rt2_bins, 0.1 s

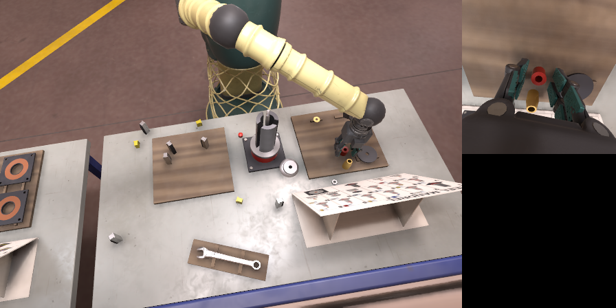R 763 278 45, 1 0 -100, 18 98 0, 48. Base. Camera 1200 -154 993, -46 1 -89, 13 99 -6

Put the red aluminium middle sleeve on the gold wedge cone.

0 128 128 128 128 128 128 208 128 128 128
